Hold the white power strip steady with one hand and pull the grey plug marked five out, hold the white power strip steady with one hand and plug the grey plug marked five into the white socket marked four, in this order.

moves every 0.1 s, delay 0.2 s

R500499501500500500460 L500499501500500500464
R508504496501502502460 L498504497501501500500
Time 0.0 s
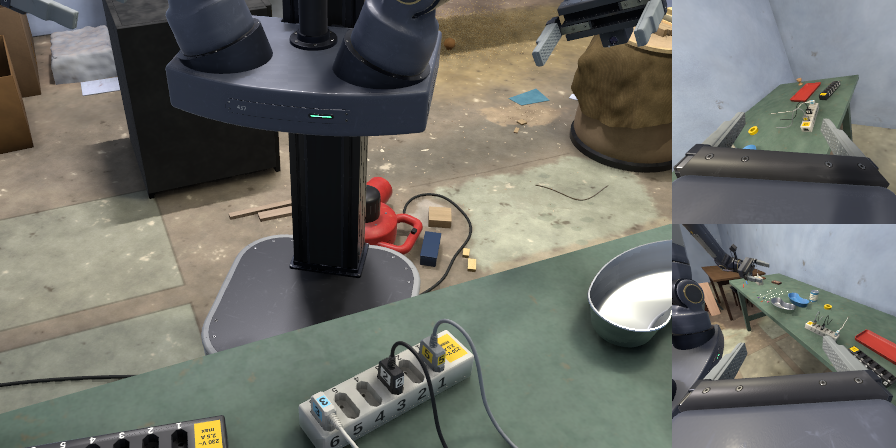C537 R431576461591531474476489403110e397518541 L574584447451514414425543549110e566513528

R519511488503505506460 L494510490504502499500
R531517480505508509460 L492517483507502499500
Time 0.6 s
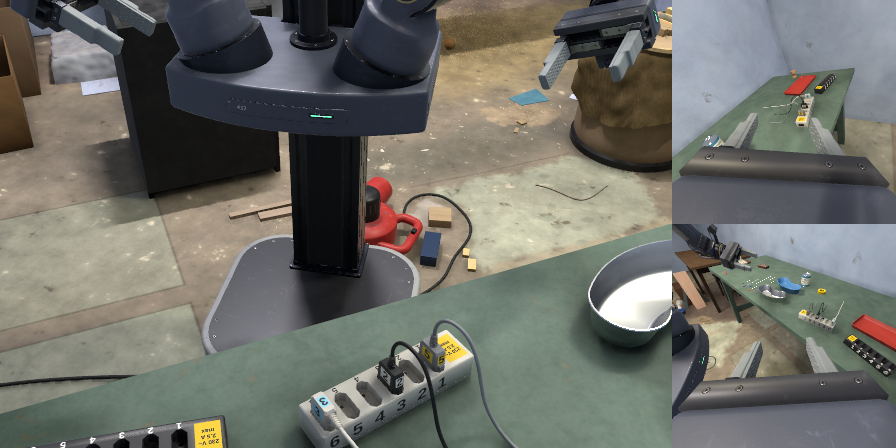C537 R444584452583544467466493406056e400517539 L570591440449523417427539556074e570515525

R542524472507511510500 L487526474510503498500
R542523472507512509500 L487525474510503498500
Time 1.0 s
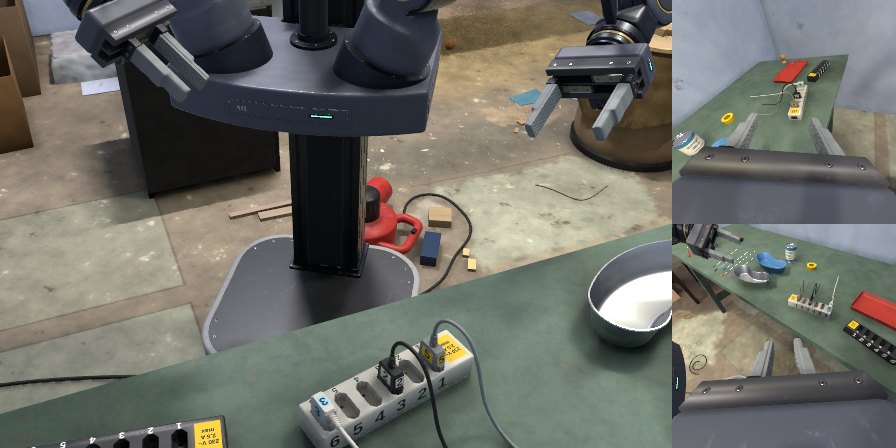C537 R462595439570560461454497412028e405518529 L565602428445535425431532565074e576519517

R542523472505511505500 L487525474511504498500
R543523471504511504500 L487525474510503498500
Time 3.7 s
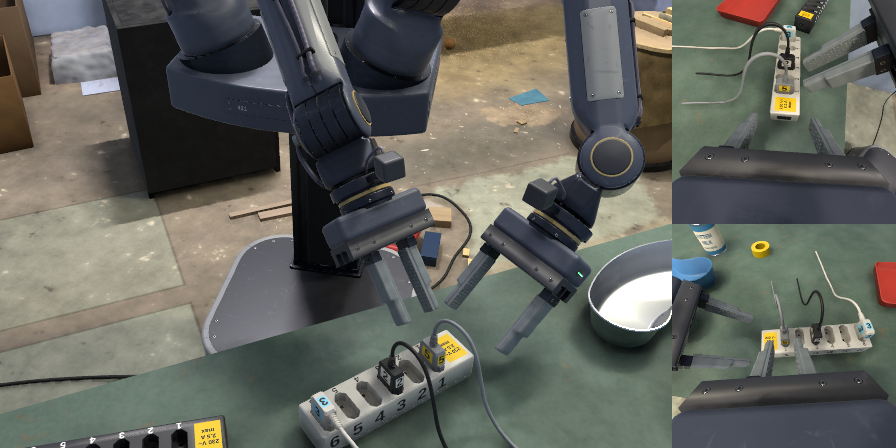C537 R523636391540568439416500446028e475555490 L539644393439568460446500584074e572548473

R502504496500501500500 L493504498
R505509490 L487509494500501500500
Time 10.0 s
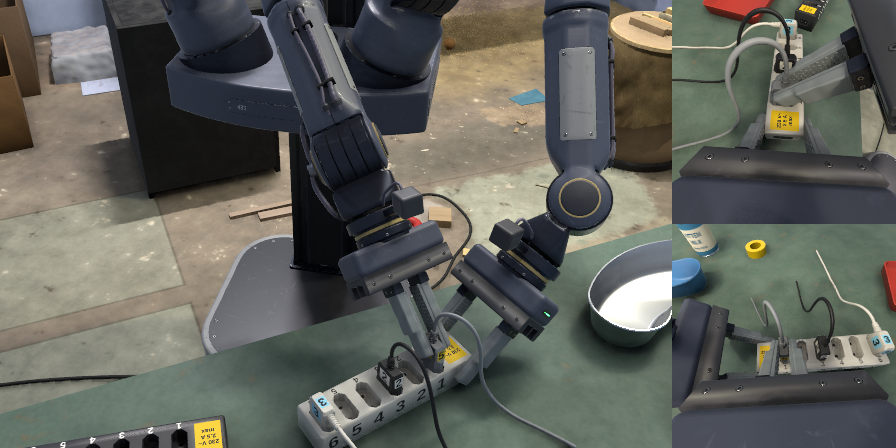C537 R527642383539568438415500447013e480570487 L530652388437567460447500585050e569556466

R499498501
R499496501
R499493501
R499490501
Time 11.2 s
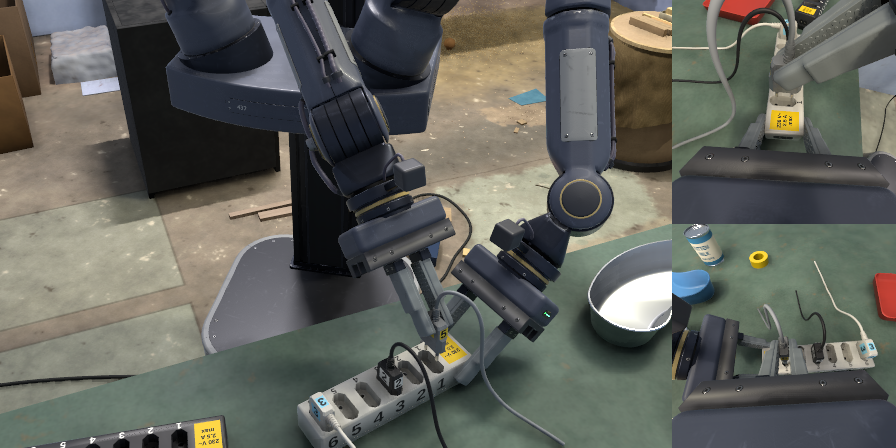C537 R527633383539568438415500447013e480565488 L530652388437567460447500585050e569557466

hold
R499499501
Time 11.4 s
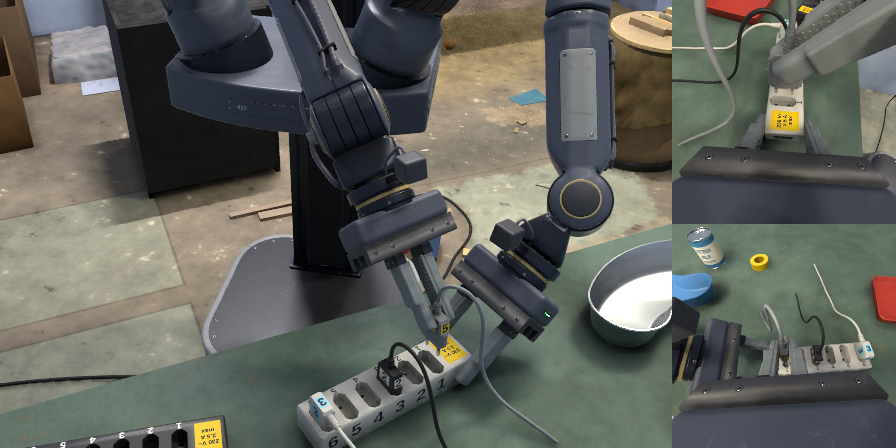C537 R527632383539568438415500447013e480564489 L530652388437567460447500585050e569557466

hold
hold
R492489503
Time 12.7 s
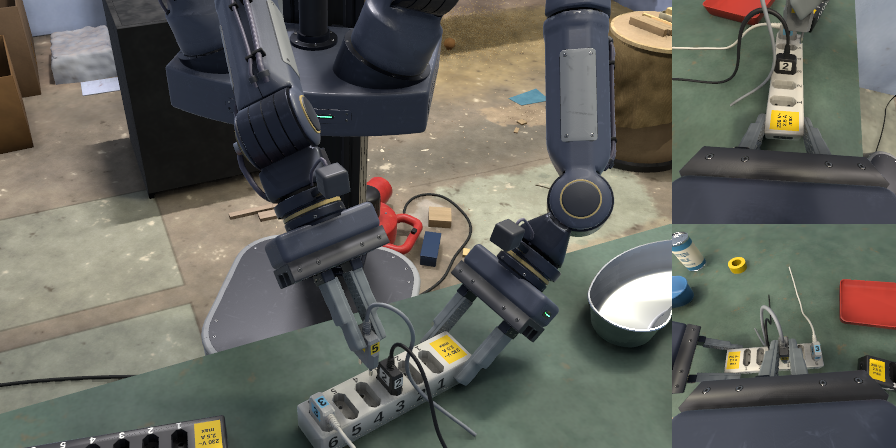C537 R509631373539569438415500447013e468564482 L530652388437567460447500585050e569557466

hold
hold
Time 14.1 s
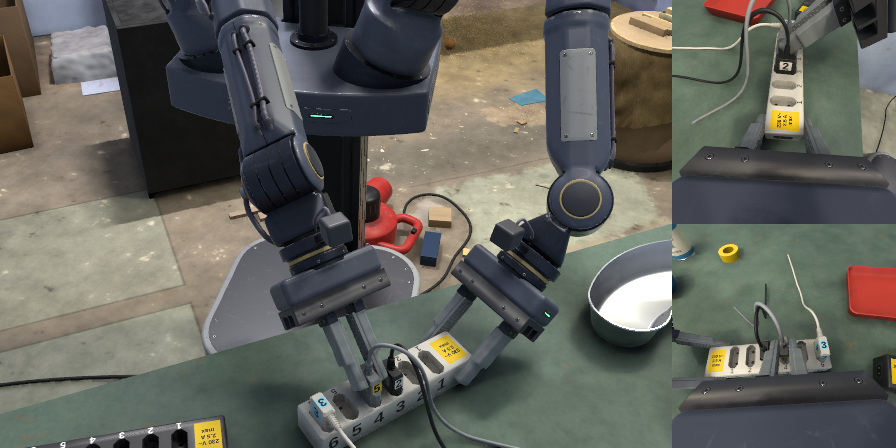C537 R509642371539568438415500447013e468574479 L530652388437567460447500585050e569557466

R499521501
R499519502
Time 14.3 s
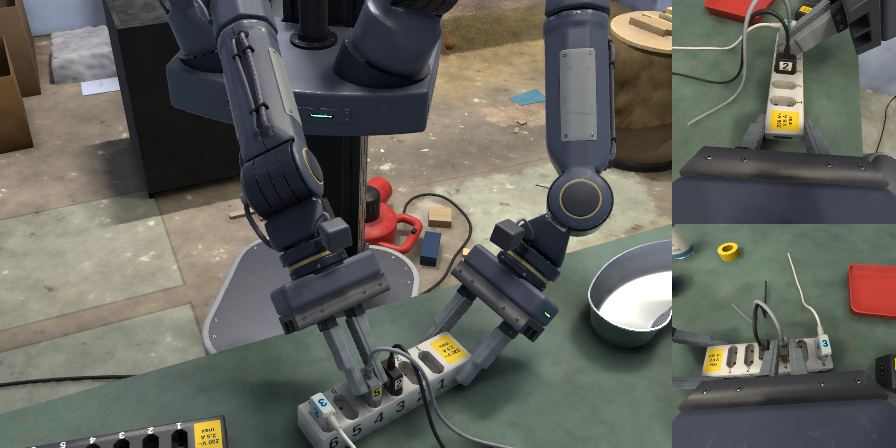C537 R509643371539567437415500447013e468576479 L530652388437567460447500584050e569557466

R498515502
R498510502 L499507502
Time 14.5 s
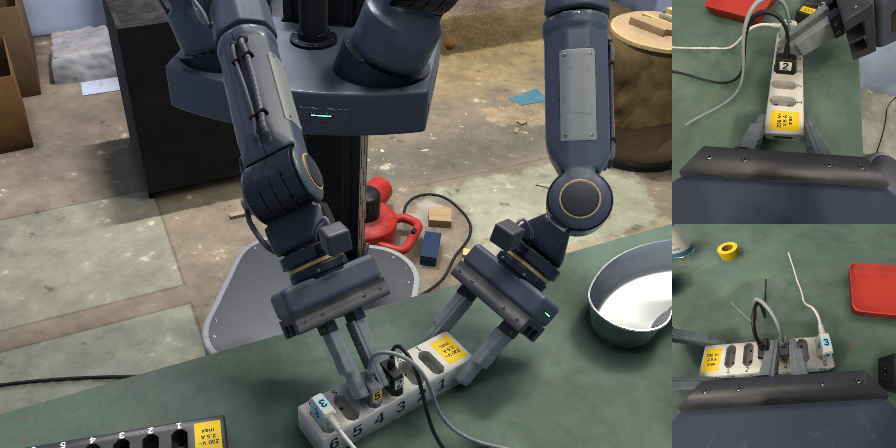C537 R509644371540566437415500447014e467577478 L530652388437567460446500584050e569557465

R498503502 L499505502
R499500502 L500503502
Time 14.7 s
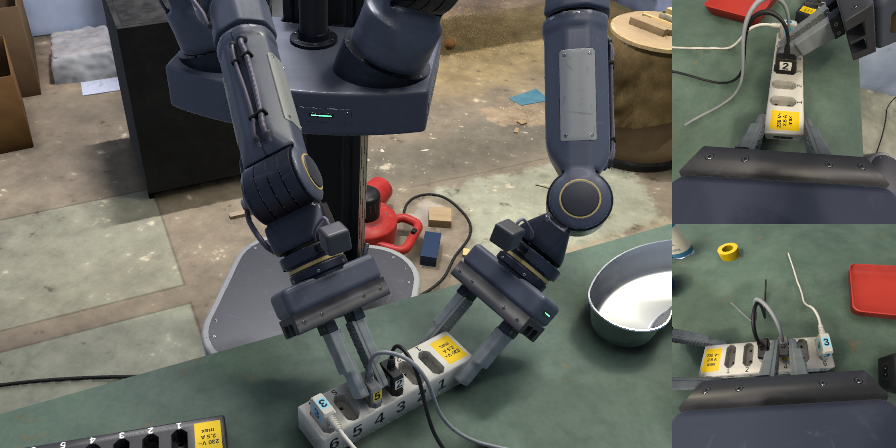C537 R509644371540566437415500447013e467577478 L530652388437567460446500584050e569557465

R499498502 L500502502
hold
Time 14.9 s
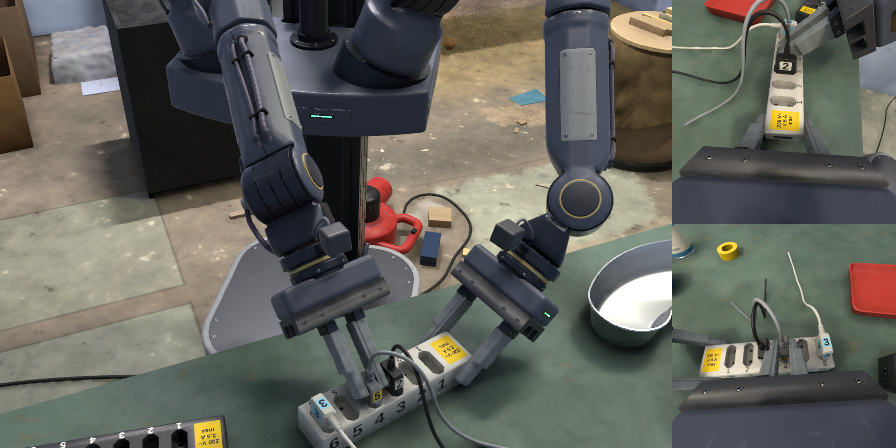C537 R509644371540567437415500447013e467576479 L530652388437567460446500584050e569557466

hold
hold
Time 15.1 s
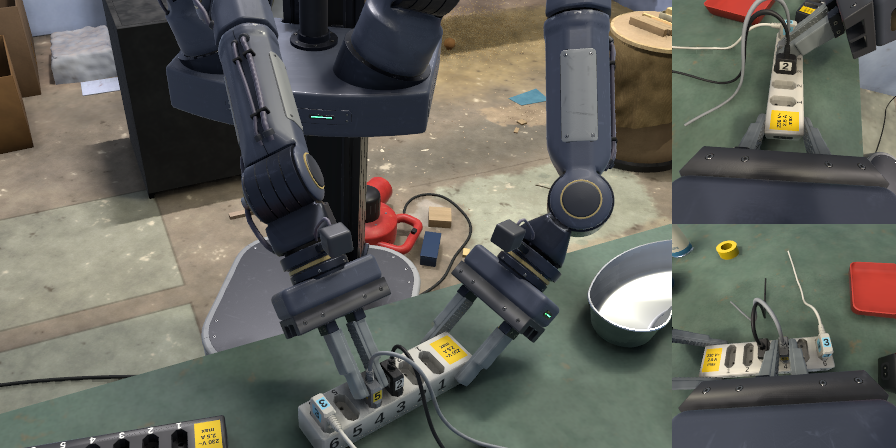C537 R509644371539568438415500447013e468576479 L531652387437567460446500584050e569557466

hold
R498497503
hold
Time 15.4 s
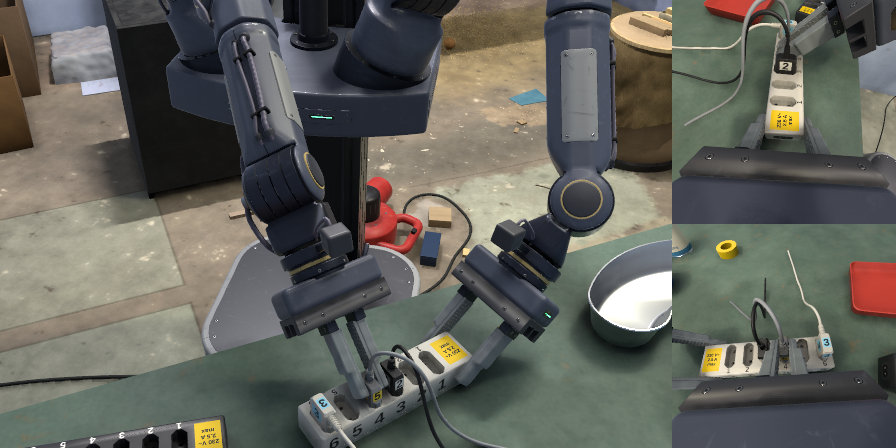C537 R509644371539568438415500447013e468576479 L531652387437567460447500585050e569557466

hold
L500502502
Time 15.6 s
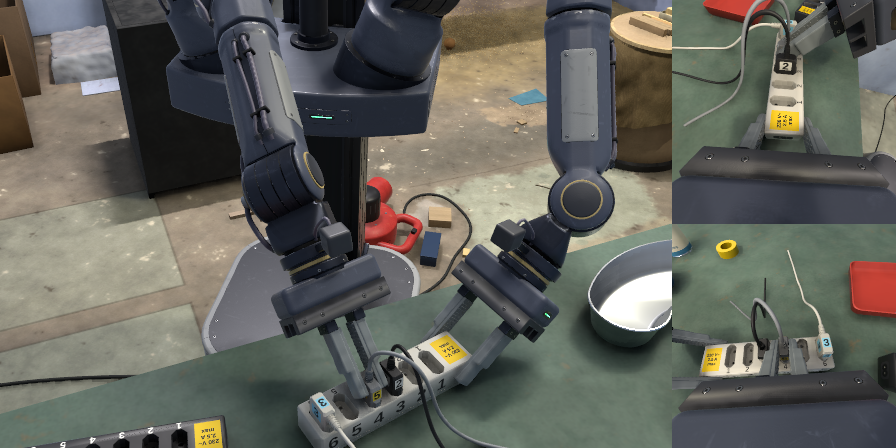C537 R509644371539568438415500447013e468576479 L530652388437566461447500585050e569557466

hold
R499498502500500500510 L500502502500499498530
R499498502500500500506
hold
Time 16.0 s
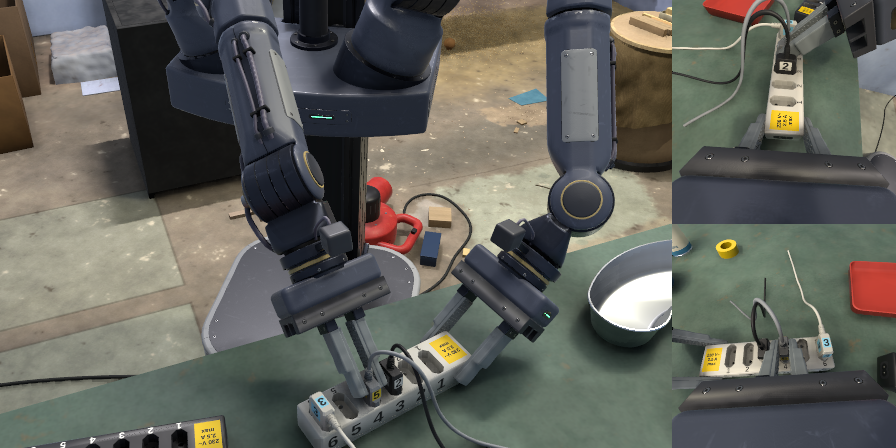C537 R509644371539568438415500447013e468575479 L530652388436566461447500585050e569557466

L499500501501500499500
hold
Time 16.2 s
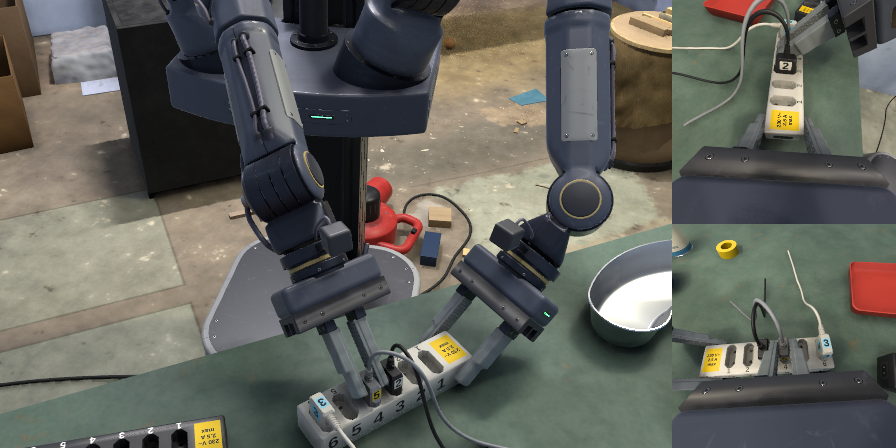C537 R509644371539568438415500447023e468575479 L531653388437567460446500584060e569556466

R499500502
hold
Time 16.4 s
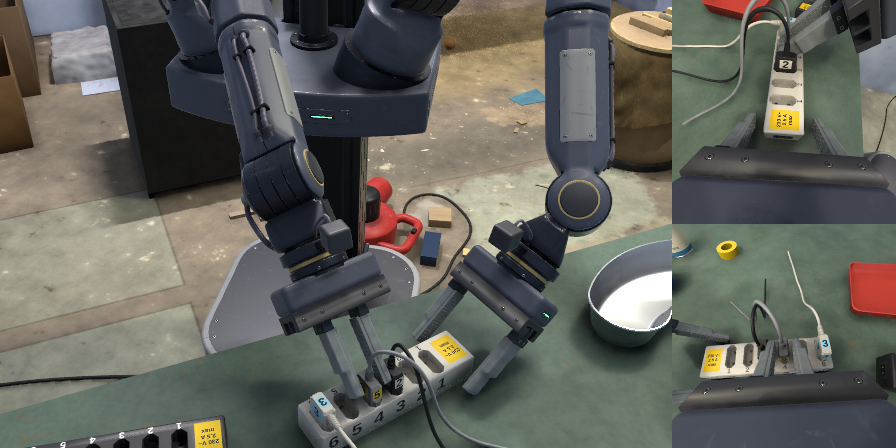C537 R509643371539568438415500447019e468575479 L530653388438567460446500584080e569556466

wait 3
R499499502 L500498501
R497495505 L503495503
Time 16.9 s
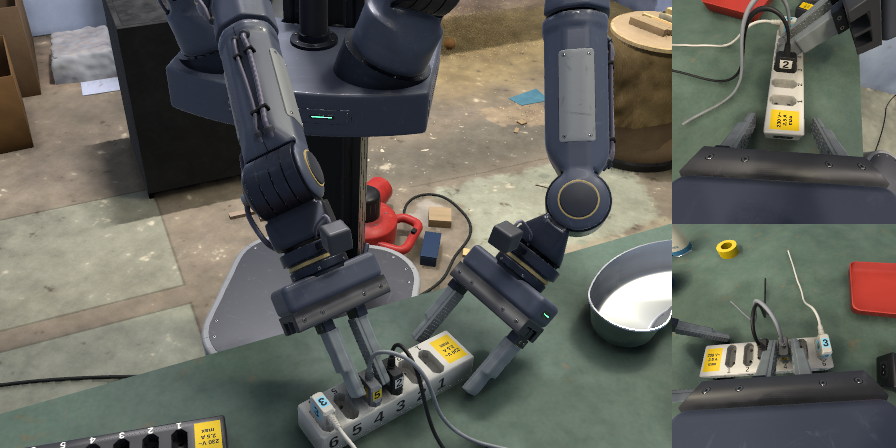C537 R509644371539568438415500447019e468575479 L530653388438568461446500584080e569556466

R494491508 L507491506
R491484513 L512486509
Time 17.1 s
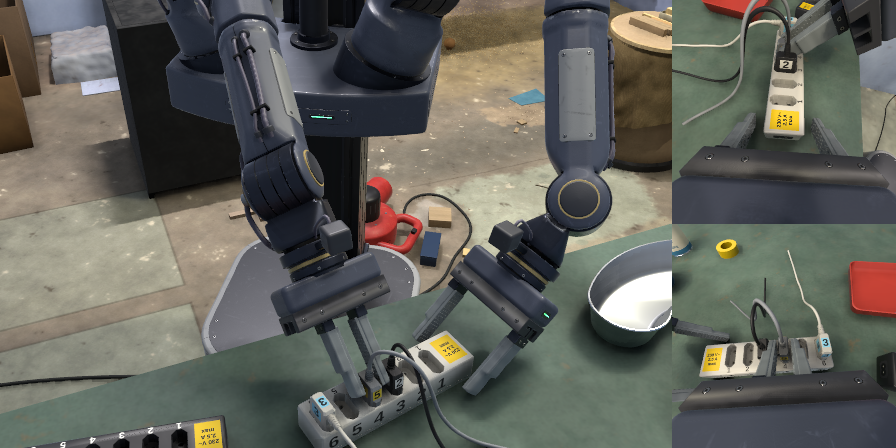C537 R509644372539568438415500447019e468575479 L531652388438568461446500584080e569556466

R489480518 L516480511
R488471522 L519472514
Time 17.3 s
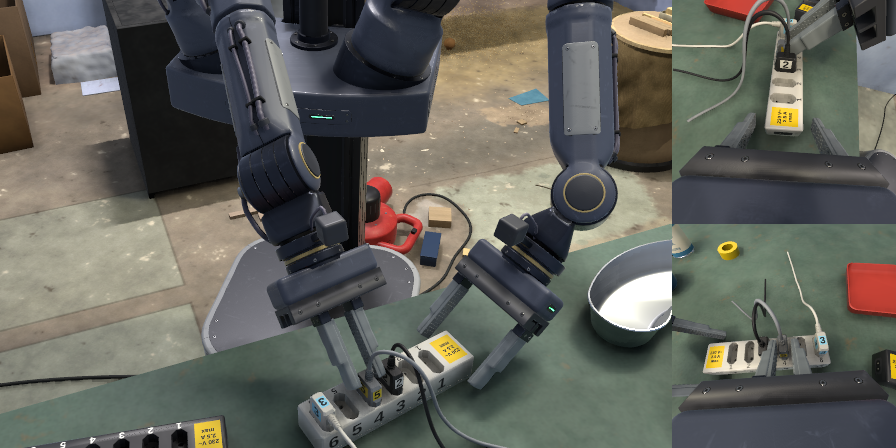C537 R508642373539568438415500447019e467571480 L532650389438568461446500584080e569555467

R486465524 L521465515
R486460523 L520460515
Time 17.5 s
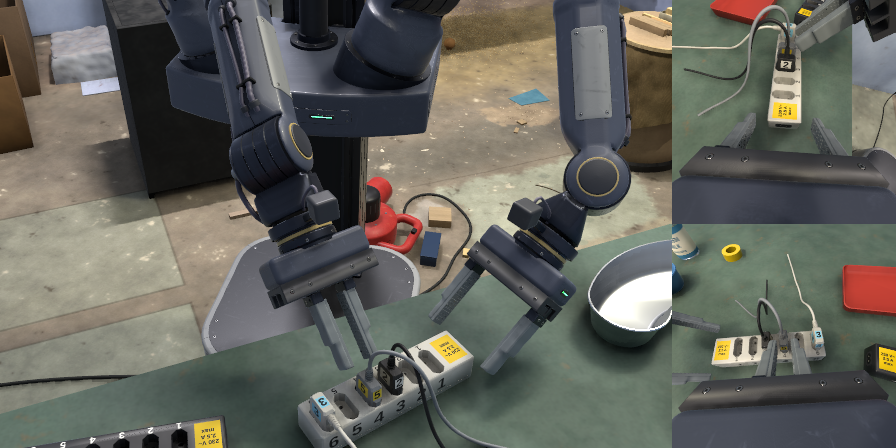C537 R506637377539568438415500447019e465564481 L536646391438568461446500584080e571552469

R486459521 L519459514
R488464518 L517463512
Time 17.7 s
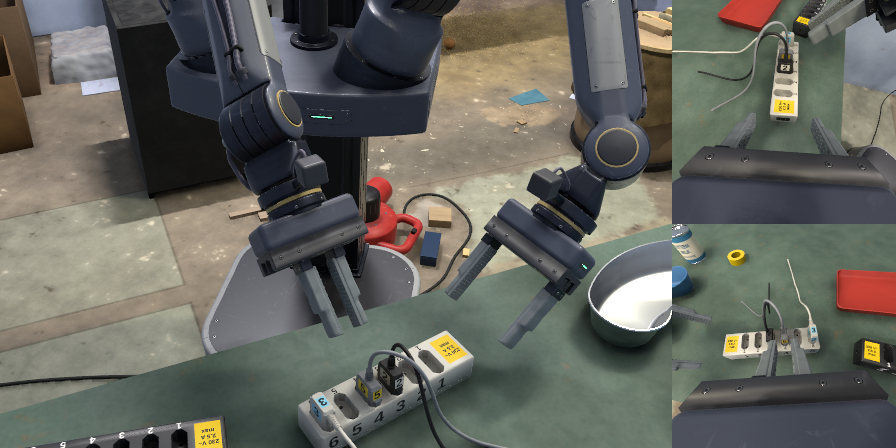C537 R503629382539568438415500447019e463554485 L541638394438568461446500584080e572546474

R491471515 L513470509
R494483509 L507483506
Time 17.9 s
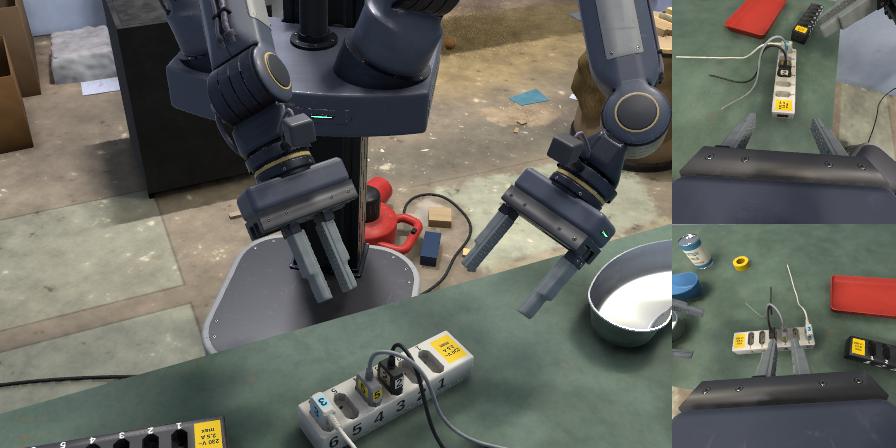C537 R500621386539568438415500447019e460545489 L545630397438568460446500584080e572540478

hold
L499499501
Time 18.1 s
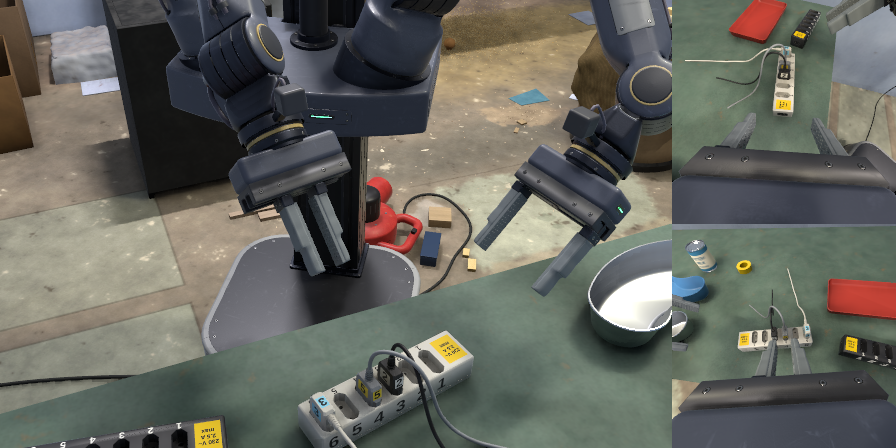C537 R499616389539568438415500447019e459540492 L548625399438568461446500584080e572537482

R500499501
hold
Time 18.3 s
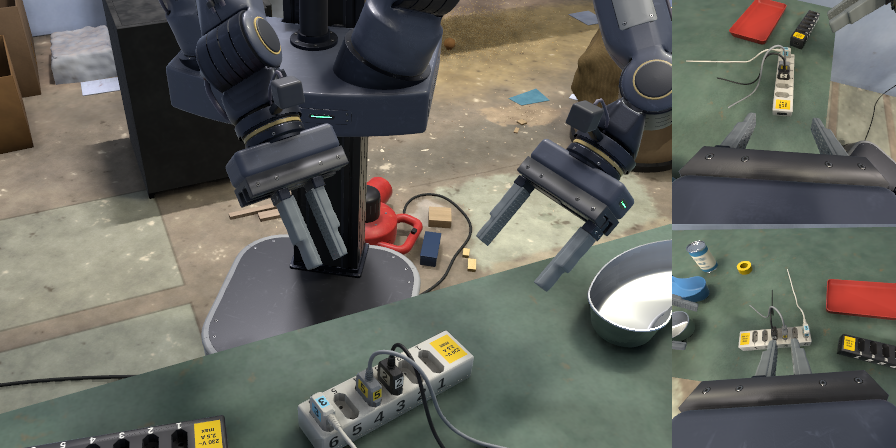C537 R498615389539568438415500447019e459539493 L548624399438568461446500584080e572536483

hold
R500500501
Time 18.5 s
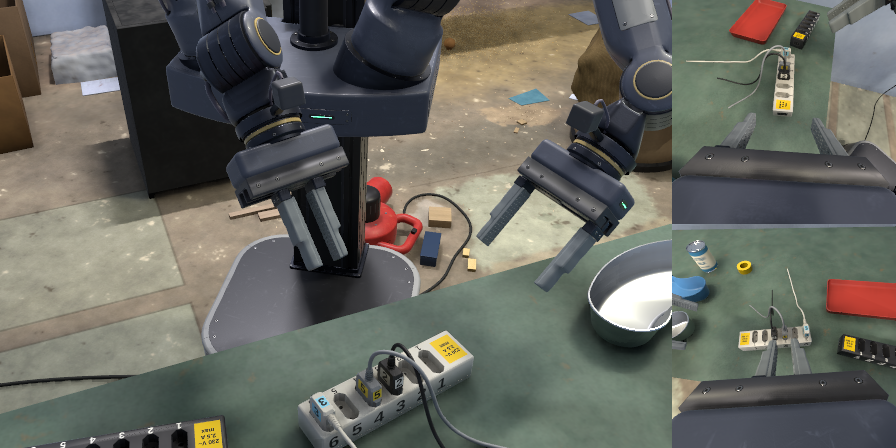C537 R498615389539568438415500447019e459539493 L548624399438568461446500584080e572536483

hold
hold
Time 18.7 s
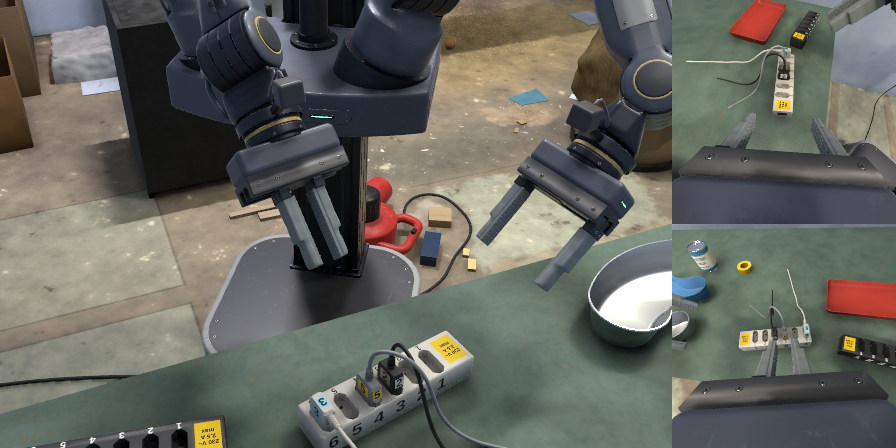C537 R498615389539568438415500447019e459539493 L548624399438568461447500584080e572536483

hold
R499499501
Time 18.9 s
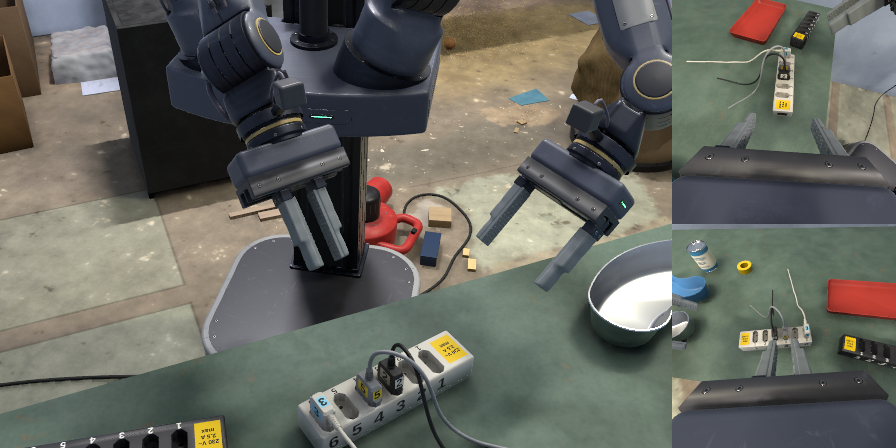C537 R499615389539568438415500447019e459539493 L548624399438568461446500584080e572536483

hold
hold
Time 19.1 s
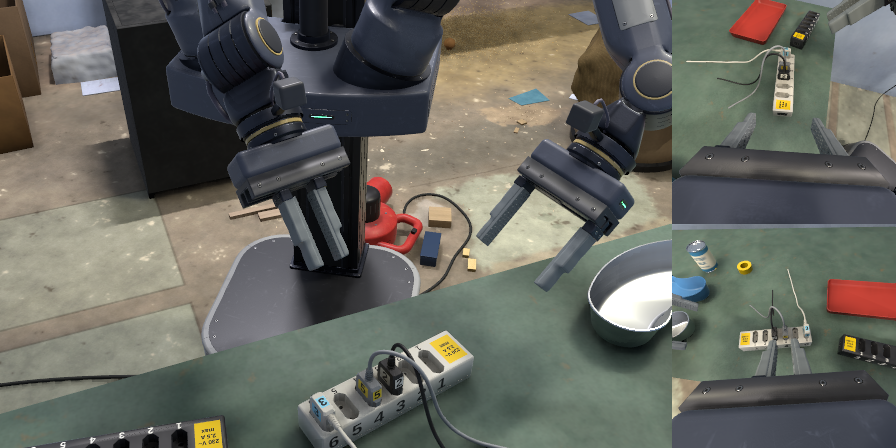C537 R499615389539568438415500447019e459539493 L548624399438568461447500584080e572536483

hold
hold
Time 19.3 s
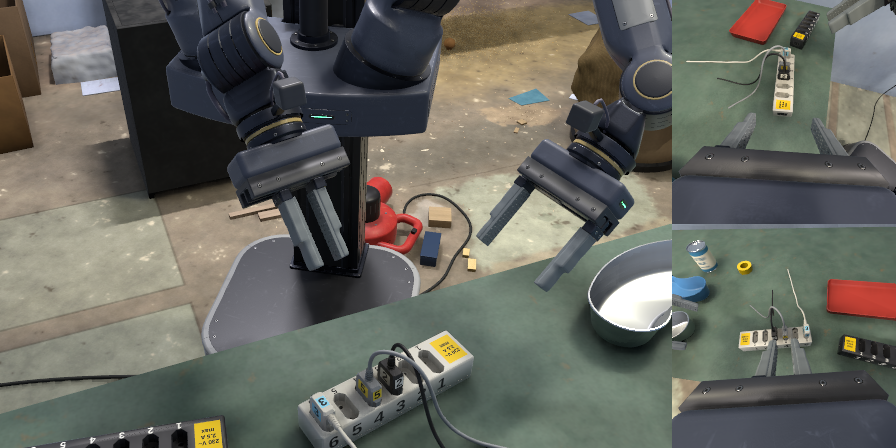C537 R499615389539568438415500447019e459539493 L548624399438568461446500584080e572536483

hold
hold
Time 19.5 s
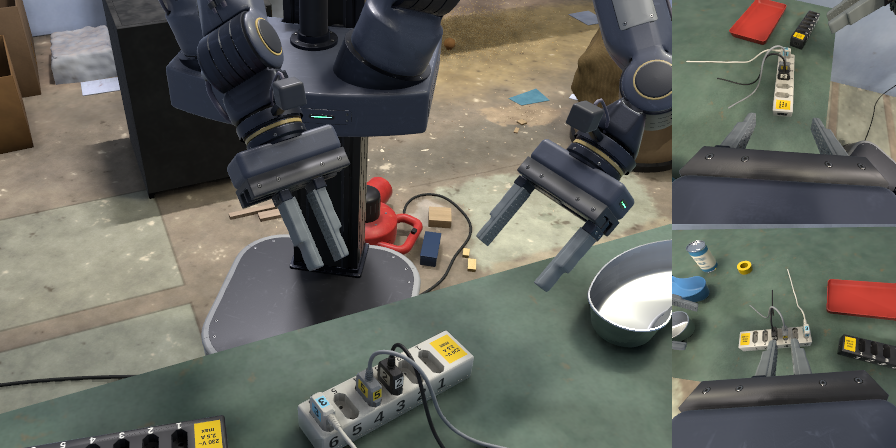C537 R499615389539568438415500447019e459539493 L548624399438568461446500584080e572536483

done
